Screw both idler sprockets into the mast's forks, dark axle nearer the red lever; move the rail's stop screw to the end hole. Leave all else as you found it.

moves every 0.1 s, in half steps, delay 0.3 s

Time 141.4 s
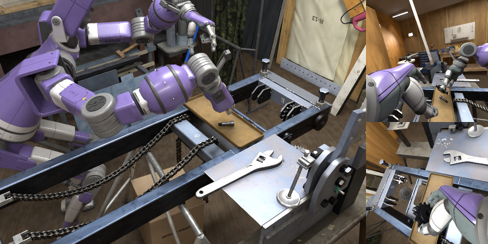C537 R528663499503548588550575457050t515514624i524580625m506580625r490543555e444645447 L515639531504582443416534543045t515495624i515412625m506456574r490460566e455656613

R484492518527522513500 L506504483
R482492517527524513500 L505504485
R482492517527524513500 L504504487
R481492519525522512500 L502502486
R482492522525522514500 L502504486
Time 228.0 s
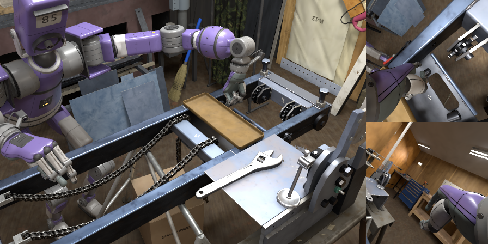C537 R436642387553580472571440463016t515525624i516569625m507544574r490540566e335665418 L551694523527570434554432450000t531417585i527357597m505459564r490462559e488650578

L476494484
L478494484i495500500
L483492486i494499499
L487490489i494498499
L489486490i494498498
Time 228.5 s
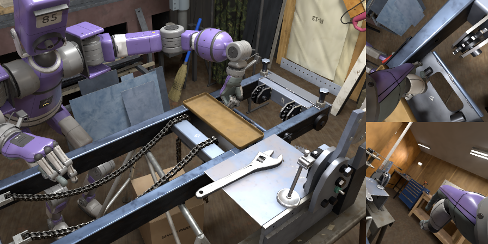C537 R436642387553580472571440463016t515525624i516569625m507544574r490540566e335665418 L548696521527570434553432449000t531417585i534357597m505459564r490462559e488651580

L492482493i494498498
L496478492i494497497
L500476494i494497497
L503472497499494502500
L506472500i494497497
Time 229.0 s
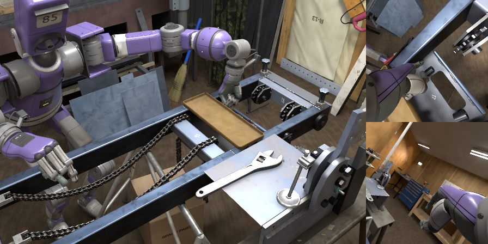C537 R436642387553580471571440463016t515525624i516569625m507544574r490540566e335665418 L547694521526570434552432448000t531417585i539357596m505459564r490462559e488651581

L508474502i494497497
L511476504i494497497
L520486511i494497497
L524500516i494497497
L515520511i494498498
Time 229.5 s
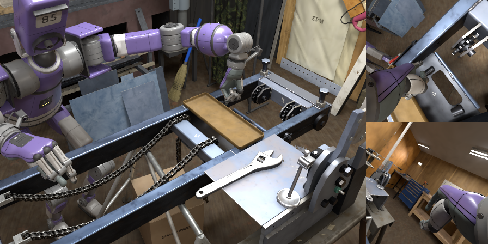C537 R435642387553580471571440463016t515525624i516569625m507544574r490540566e335665418 L548688521526570434553432449000t531417585i537355594m505459564r490462559e488648579

L503538503i496500501
L493546496
L488546492
L484528491
L484504491
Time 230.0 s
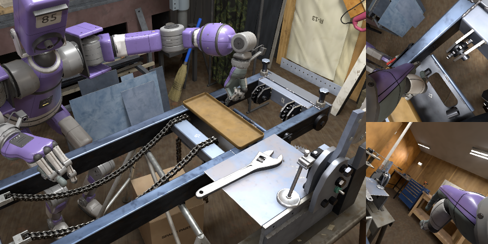C537 R435642387553580472571440463016t515525624i516569625m507544574r490540566e335665418 L552690523527570434554432450000t531417585i527352591m505459564r490462559e488649576

L490484492
L499472497i500498497
L502466501i497498497
L504468501i495497497
L504466501i494497496
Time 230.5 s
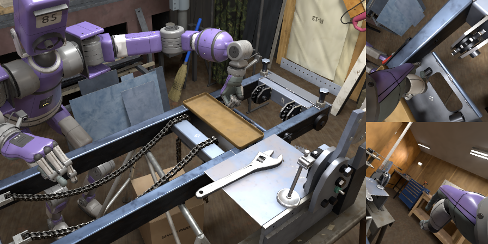C537 R436642387553580472571440463016t515525624i516569625m507544574r490540566e335665418 L549695521527570434554432450000t531417585i529354594m505459564r490462559e488651580

L505468504
L510480508i494500499
L513496511i494500500
L508518507i497502502
L502538501i502505506
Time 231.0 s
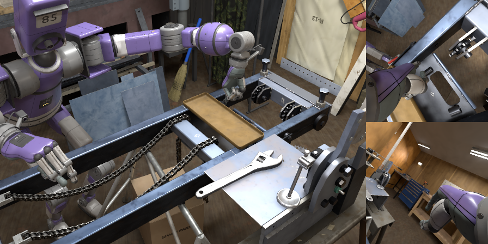C537 R436642387553580472571440463016t515525624i516569625m507544574r490540566e335665418 L550687522527570434553432449000t531417585i527352591m505459564r490462559e488648577

L495546496i505504505
L488546492
L485526489e498504514
L484506491
L491484495
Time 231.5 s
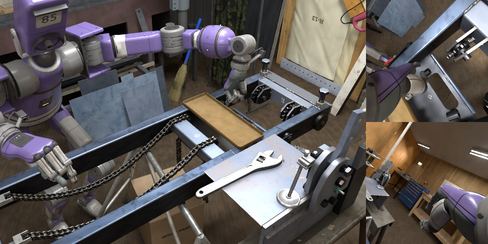C537 R435642387553580472571440463016t515525624i516569625m507544574r490540566e335665418 L551693523527570434554432450000t531417585i525356596m505459564r490462559e488650577

L498474499i499500500
L502466501i496500500
L502466501i494499499
L504468501
L505470504
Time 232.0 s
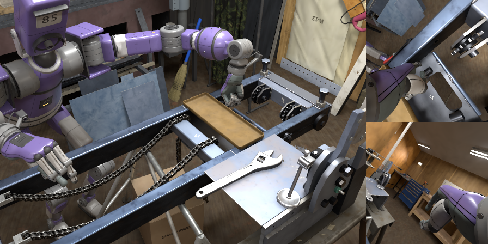C537 R436642387553580472571440463016t515525624i516569625m507544574r490540566e335665418 L549694521527570434554432450000t531417585i529357597m505459564r490462559e488650579

L510480508i494499499
L514494509
L509518505i497499498
L502534501i502498497
L500526500i504500500
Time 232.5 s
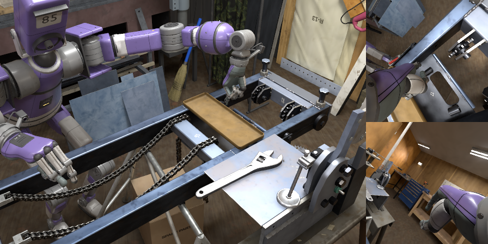C537 R436642387553580472571440463016t515525624i516569625m507544574r490540566e335665418 L551687523527570434553432449000t531417585i525356597m505459564r490462559e488647577

L500510500i504501502
hold
hold
L494520498i501499498
L488538492i501498497
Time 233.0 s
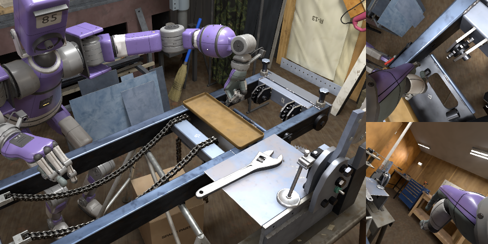C537 R436642387553580472571440463016t515525624i516569625m507544574r490540566e335665418 L552691523527570434554432450000t531417585i526355595m505459564r490462559e488649577

L484528491i500499499
L484506491i500502502
L490484492i500502502
L499472497i499500500
L502468501i496500499
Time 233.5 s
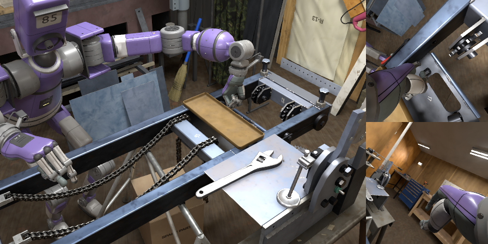C537 R436642387553580472571440463016t515525624i516569625m507544574r490540566e335665418 L550697522527570434554432450000t531417585i527354594m505459564r490462559e488651579

L503468503i494500500
L503468503i494500499
L503470503i494498498
L510480508i494498498
L515488511i494500500
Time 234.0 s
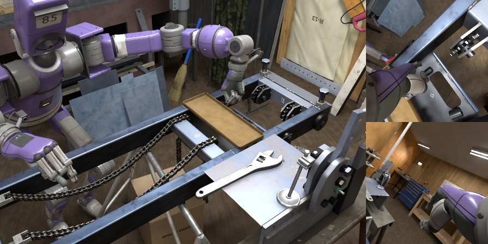C537 R436642387553580472571440463016t515525624i516569625m507544574r490540566e335665418 L550691522527570434553432450000t531417585i528358597m505459564r490462559e488649578

L514482509i496500500
L507470504i502500501
L497454501i504500500
L489444496i504501501
L484446493i503500500
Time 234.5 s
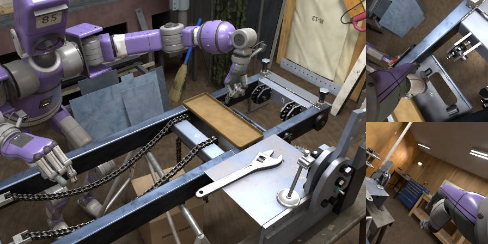C537 R435642387553580472571440463016t515525624i516569625m507544574r490540566e335665418 L552685524527570434554432450000t531417585i522357597m505459564r490462559e488647575

L484460493
L489480496
hold
hold
L500500500
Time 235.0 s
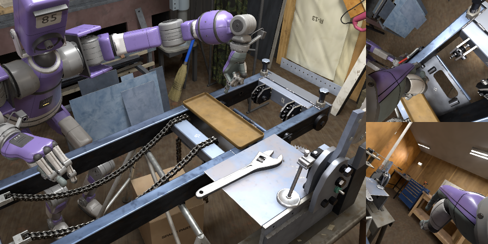C537 R435642387553580472571440463016t515525624i516569625m507544574r490540566e335665418 L549673523527570434554432450000t531417585i527356597m505459564r490462559e488642574

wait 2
L510516503
L517532506
L519550506i500500499
L515562505
L508562502i499500500
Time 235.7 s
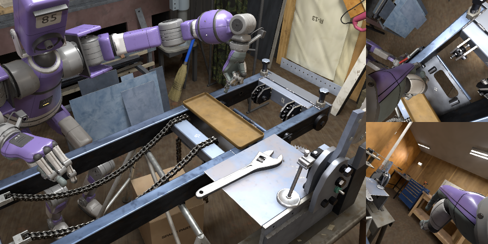C537 R435642387553580472571440463016t515525624i516569625m507544574r490540566e335665418 L550674523527570434554433450000t531417585i527356597m505459564r490462559e488642574

L498556499e498520518
L491548495i500500501e498514520
L489542494
L493532496
L493520496i500498498
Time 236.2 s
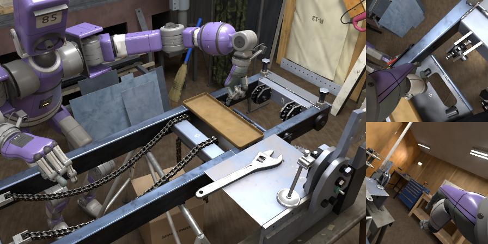C537 R436642387553580472571440463016t515525624i516569625m507544574r490540566e335665418 L552689523527570434554432450000t531417585i526356596m505459564r490462559e488648575

L489508494i500498497
L486498491i500498497
L490486492
L497476497
L500470500i497497497
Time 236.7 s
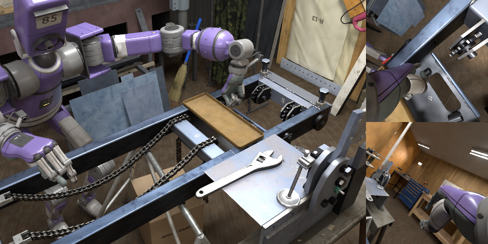C537 R435642387553580472571440463016t515525624i516569625m507544574r490540566e335665417 L550695522527570434554432450000t531417585i527356596m505459564r490462559e488651579

L502470501i494497497
L504472501
L503474503i494497497
L510482508i494497496
L515488511
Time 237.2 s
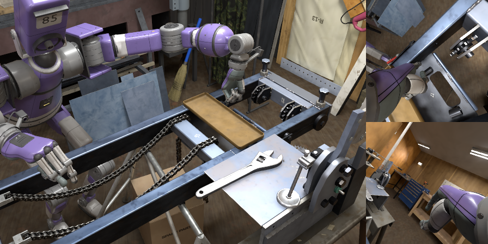C537 R436642387553580472571440463016t515525624i516569625m507544574r490540566e335665417 L550689522527570434553432449000t531417585i529354595m505459564r490462559e488649579

L514484509
L507470504i503499499
L496454501i506500500
L489442496i507500500
L483448494i507499499
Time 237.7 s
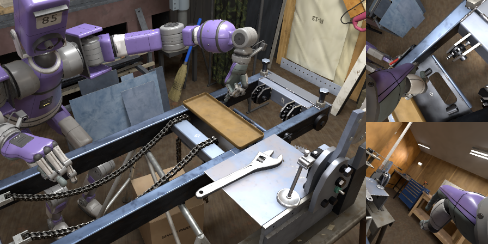C537 R436642387553580472571440463016t515525624i516569625m507544574r490540566e335665417 L552685524527570434554432450000t531417585i522352591m505459564r490462559e488647575

L484460493i505498497
L489478496i500499499
Li497500501
Li496502503
hold
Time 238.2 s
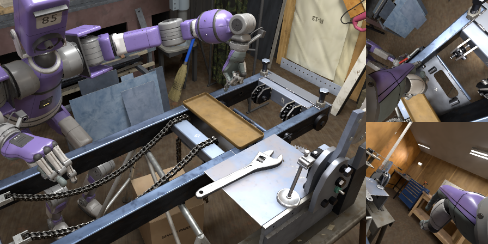C537 R435642387553580472571440463016t515525624i516569625m507544574r490540566e335665417 L549672523527570434554432450000t531417585i532352591m505459564r490462559e488642575

Li498502503
Li499502503
Lt498515518i493519518m501497510r500499505
Lt489560539i490555531
Lt486576536i490539524
Lt487569520i494518510r500498503
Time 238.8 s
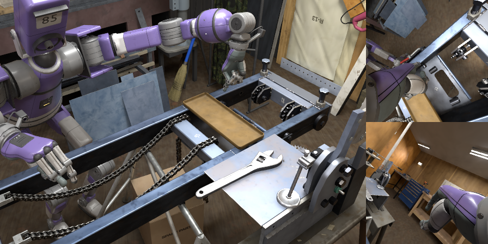C537 R435642387553580472571440463016t515525624i516569625m507544574r490540566e335665417 L549672523527570434554432450000t531417585i527355595m505459564r490462559e488642575

Lt492541503i498501502
Lt496523497i499499500
Lt498513497i500499500
hold
hold
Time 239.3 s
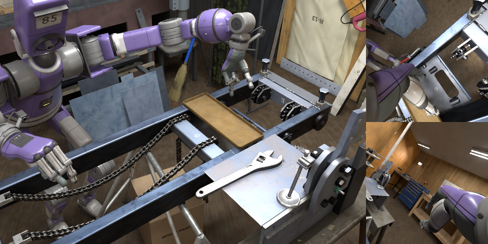C537 R435642387553580472571440463016t515525624i516569625m507544574r490540566e335665417 L549672523527570434554432450059t517500626i515395624m506456574r490460565e488642575

L500502500502506501500t500496501i500503501
L499504502504514501500t500490501i500510501
L500506506508524501500t500485501i500512501
L499508508510532501500t500487500i500512500
L500510506512538502500t500488500i500511500
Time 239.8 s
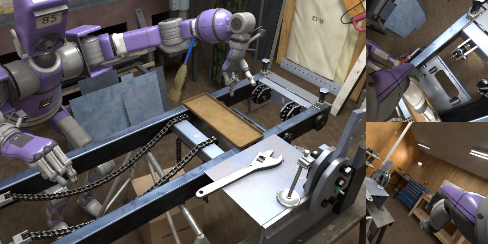C537 R435642387553580472571440463016t515525624i516569625m507544574r490540566e335665417 L549672523526571434553433449070t515511623i515396624m506456574r490460566e488642574

L500510506511540504500t500487500i500512500
L499510508511540504500t500486500i500511500
L499510508514542502500t500488500i500511500
L500512506514542502500t500491500i500512500
L499512504512542502500t500493500i500505500
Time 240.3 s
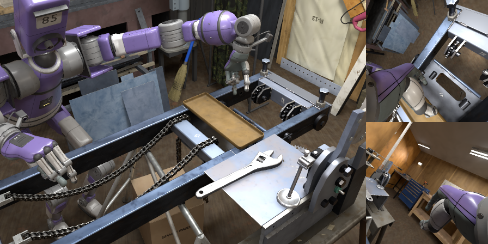C537 R435642387553580472571440463016t515525624i516569625m507544574r490540566e335665417 L548674524505577436536439430039t515490624i515416626m506456574r490460566e488640565

L498512506512542502500t500498500i500505500
L498512508514542502500t500501500i500501500
L496512505514542502500t501496499i501508499m500500499
L498512506512542502500t500498500i499501500m500500501e492504461
L498510506512542502500t500495499i500505499m500500499e495504475
